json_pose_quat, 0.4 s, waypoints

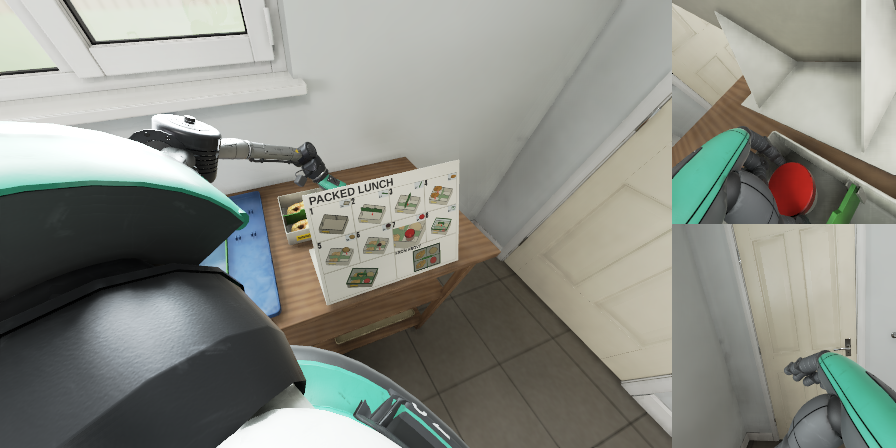R 472 -162 1376, 67 44 -60, 69 -65 30, 96, tips 15 -12 123, 21 106 124, 4 106 125, -13 107 122, -28 104 102. L 472 392 907, -10 -7 -99, -50 87 -1, 40, tips 16 -9 125, 15 -83 126, 6 -45 62, -10 -43 56, -22 -42 51. Base. Head 40 48. Camera 66 51 1454, 50 43 -75, 64 -77 -1
{"right": {"position": [0.472, -0.162, 1.376], "rotation": [0.044, -0.793, -0.413, -0.445], "gripper": 0.096, "thumb": [0.015, -0.012, 0.123], "index": [0.021, 0.106, 0.124], "middle": [0.004, 0.106, 0.125], "ring": [-0.013, 0.107, 0.122], "little": [-0.028, 0.104, 0.102]}, "left": {"position": [0.472, 0.392, 0.907], "rotation": [0.056, 0.258, -0.964, 0.022], "gripper": 0.040, "thumb": [0.016, -0.009, 0.125], "index": [0.015, -0.083, 0.126], "middle": [0.006, -0.045, 0.062], "ring": [-0.010, -0.043, 0.056], "little": [-0.022, -0.042, 0.051]}, "base": [0.000, 0.000, 0.000], "head": [0.699, 0.838]}

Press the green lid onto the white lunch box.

{"right": {"position": [0.472, -0.161, 1.376], "rotation": [0.044, -0.793, -0.413, -0.446]}, "left": {"position": [0.472, 0.392, 0.921], "gripper": 0.042, "thumb": [0.015, -0.008, 0.125], "index": [0.015, -0.086, 0.126], "middle": [0.006, -0.043, 0.072], "ring": [-0.010, -0.041, 0.062], "little": [-0.022, -0.040, 0.056]}}
